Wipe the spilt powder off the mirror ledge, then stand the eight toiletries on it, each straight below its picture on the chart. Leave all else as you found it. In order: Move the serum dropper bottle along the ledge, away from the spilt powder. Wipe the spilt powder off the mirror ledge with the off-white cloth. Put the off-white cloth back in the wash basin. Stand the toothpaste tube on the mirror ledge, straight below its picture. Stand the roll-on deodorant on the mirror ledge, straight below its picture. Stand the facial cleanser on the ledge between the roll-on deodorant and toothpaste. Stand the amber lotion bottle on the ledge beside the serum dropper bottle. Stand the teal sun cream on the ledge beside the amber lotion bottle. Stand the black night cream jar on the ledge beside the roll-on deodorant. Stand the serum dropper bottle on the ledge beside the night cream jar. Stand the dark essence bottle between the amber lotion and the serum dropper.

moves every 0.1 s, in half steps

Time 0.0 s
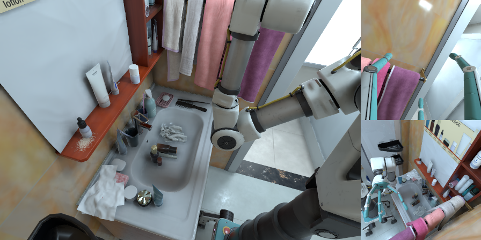C548 R588531411548507588587510452175t500404700i583548700m417548700e545614341

R502498497
B495502502
B483506507
B468512513
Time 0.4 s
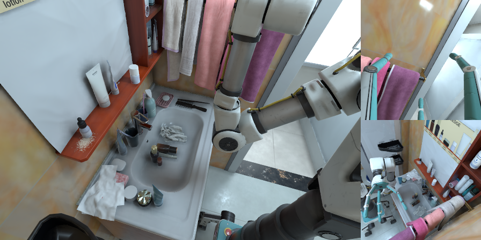C548 R589532410547507588588510453175t500404700i583548700m417548700e547614338

B456517518
B452518519
B456516518
R497498498 B467512513
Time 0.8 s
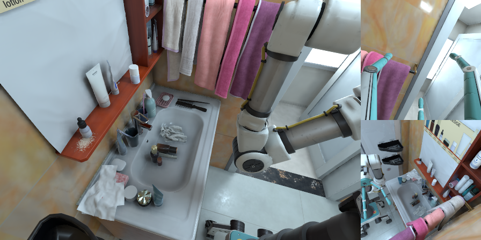C548 R599531394542507590590511457175t500404700i583548700m417548700e559614322

B483506507
hold
hold
hold
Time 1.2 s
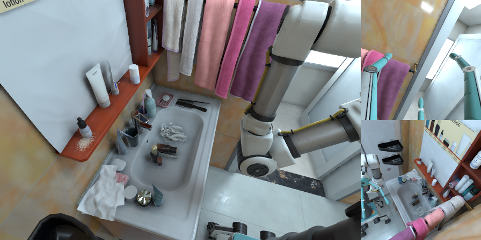C548 R599531393541507591590510458175t500404700i583548700m417548700e563615320

hold
hold
hold
hold
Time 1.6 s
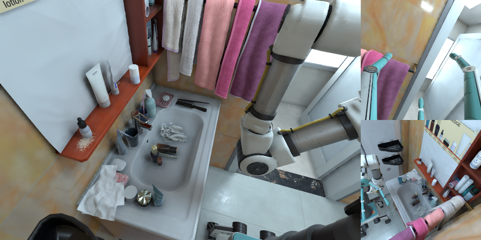C548 R600531393541507591590510458175t500404700i583548700m417548700e562614320

hold
hold
hold
R475494497503498490500t500501500i499499500m501499500e517516535
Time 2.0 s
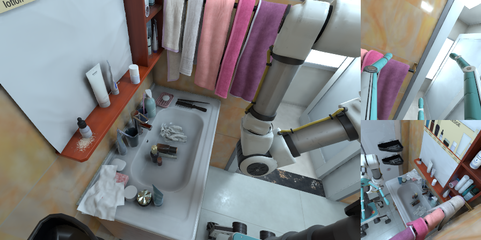C548 R600531393541507591590510458175t500404700i583548700m417548700e562614319

R446488495508494479500t500507500i494497500m506497500e533530546
R412486495512492467500t500512500i490494500m510494500e549544541
R390488494512488459500t500511500i490495500m510495500e554548525
R377494489516486455500t500511500i491495500m509495500e562548511
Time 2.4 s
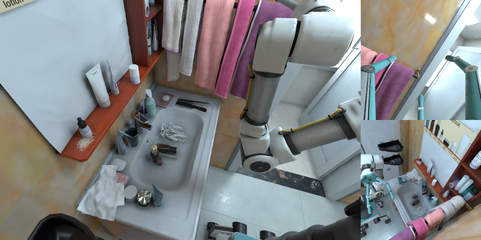C548 R586529393538495593593497462152t500417700i571541700m429541700e568620325

R369502483517484453500t500511500i491495500m509495500
R365512478518484451500t500511500i491494500m509494500
R363522474519482454500t500511500i491494500m509494500
R364530469520482453500t500511500i491494500m509494500
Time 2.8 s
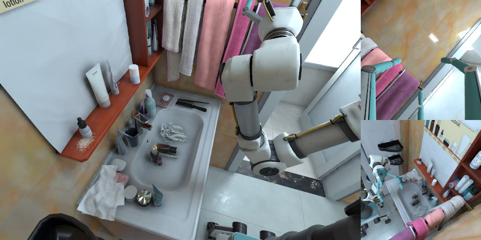C548 R567529391528480594592478468127t500431700i561535700m439535700e578627325

R364536465520480455500t500511500i490495500m510495500
R365544461520478455500t500511500i490495500m510495500
R369550456522478457500t500511500i490495500m510495500
R372558451522476457500t500511500i490494500m510494500
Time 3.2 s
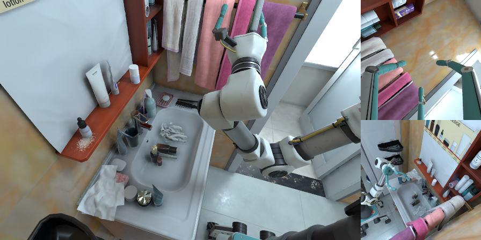C548 R542536385509463593587457474093t500448700i546527700m454527700e587632327

R375562448522476459500t500512500i490494500m510494500
R380568444524474461500t500512500i490494500m510494500
R385570440524474461500t500512500i490494500m510494500
R389574436526472462500t500512500i489494500m511494500
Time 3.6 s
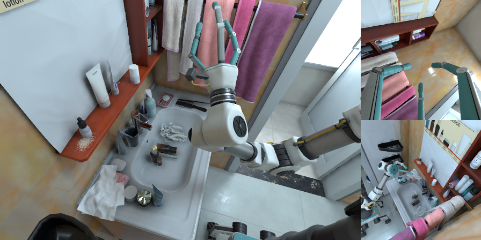C548 R521545377488452587579442479062t500464700i533519700m467519700e596636330

R394576432524472463500t500513500i489494500m511494500
R397576427526470465500t500506500i489494500m511494500
R401576425526468465500t500505500i495497500m505497500
R406574421528466466500t500503499i498499499m502499499
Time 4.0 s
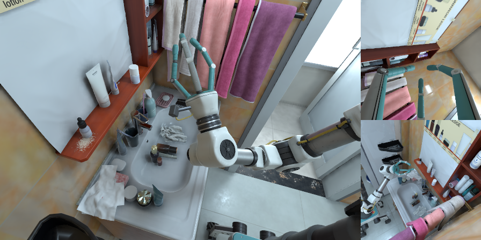C548 R503557365465446576570431482039t500475700i522513700m478513700e603638334

R412574421528466469500t500508498i494496498m506496498
R416570418528466469500t500501500i499499500m501499500
R422566418530466470500t500498501
R426560416531464471500i502501501m498501501
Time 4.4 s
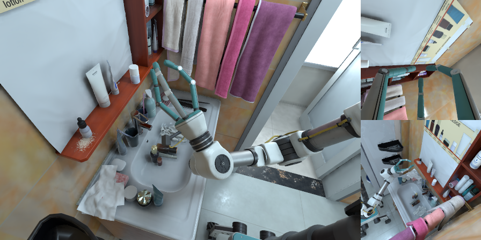C548 R490567354446443562562423483034t500477699i520512699m480512699e607638340

R430556414532464474500
R436550415532464476500
R438544415532464476500
R443536416534464478500
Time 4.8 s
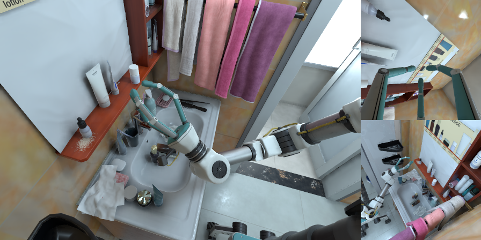C548 R478575340429443541554418480035t500476700i521512700m479512700e608636348

R446530415535464479500
R450522419537464480500
R452516420537464480500
R458510422539466481500
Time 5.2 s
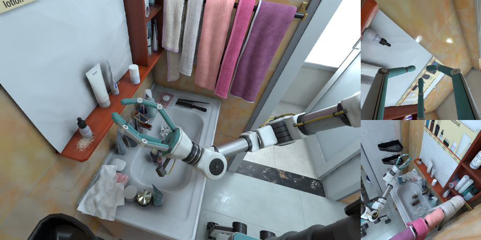C548 R468580324416447512549417474035t500476700i521512700m479512700e605631358

R461504424539466481500
R464498427539468484500
R468492429541468485500
R473488433542468486500
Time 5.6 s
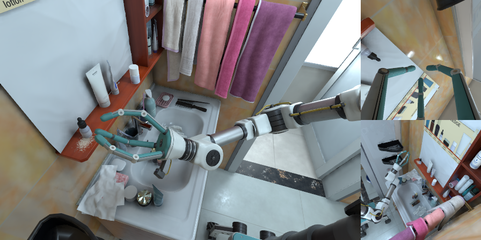C548 R461581311412454487547419465035t500476700i521512700m479512700e600625367

R477484436545470486500
R481480441545472486500
R483478445547474487500
R485476449547474487500
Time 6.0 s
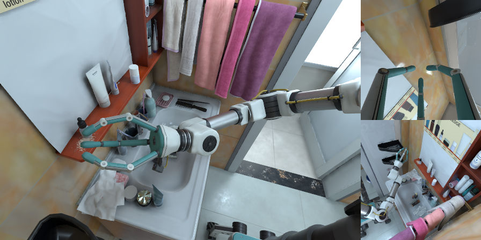C548 R458579302412465467547425455035t500476700i521512700m479512700e594615376

R489474455548476488500
R491474461549478487500
R495472466549482487500
R497472470549484487500e466428537
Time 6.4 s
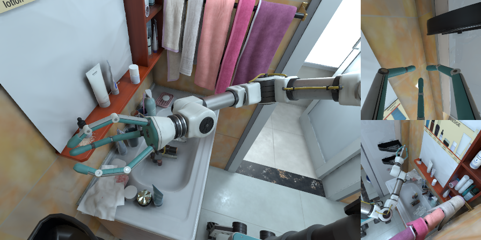C548 R456577294416484448549436441035t500476700i521512700m479512700e588604384

R499472477549486487500e465426534
R500474483552488486500e464418536
R503476490549490487500e465418531
R504482495537494490500
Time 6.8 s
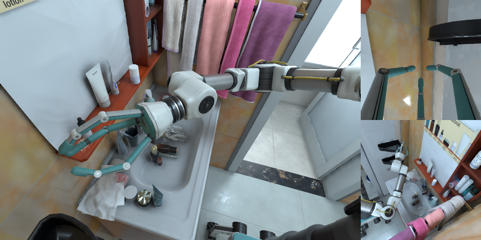C548 R456574292419504442549450429035t500476700i521512700m479512700e582593388

R504488495
hold
hold
hold
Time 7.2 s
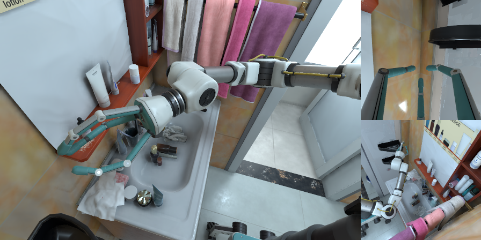C548 R456574292420510441548453426035t500476700i521512700m479512700e580589389

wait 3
R503496492
R504494491
R505494489
hold
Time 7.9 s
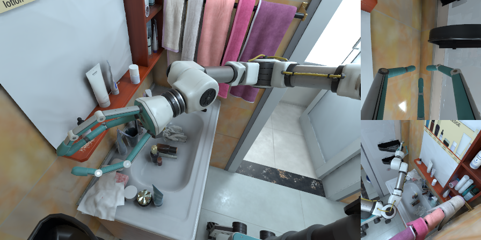C548 R456574291420510441548453426035t500476700i521512700m479512700e580589389

hold
hold
R497502510513500499500
R491506523524502498500
R486508537537502497500
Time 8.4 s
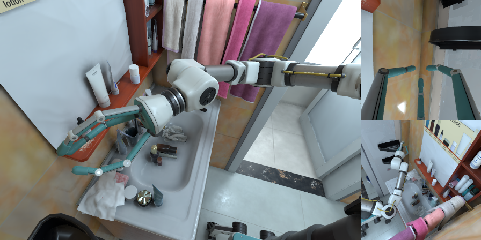C548 R455574293419512442548457424035t500476700i521512700m479512700e580588390

R482510541545502496500
R482510541551500495500
R483508540552500493500e481434516
R484506535552498493500e477434511
